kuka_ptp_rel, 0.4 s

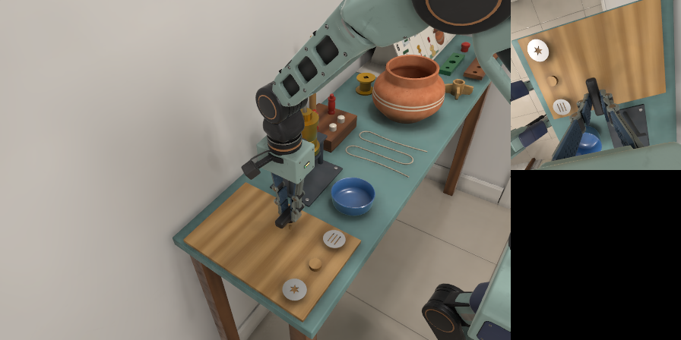R joints -35 35 -30 110 25 42 80, 485 92 75, 0 0 -100, 100 1 0, 21. Torso joints 292. Base. Camera 123 541 724, 52 -52 -67, -77 -63 -11

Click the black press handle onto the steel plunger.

PTP_REL {A1 0.45, A2 -8.05, A3 -4.94, A4 -4.45, A5 -6.52, A6 11.67, A7 0.84}
GRIP(9.2)
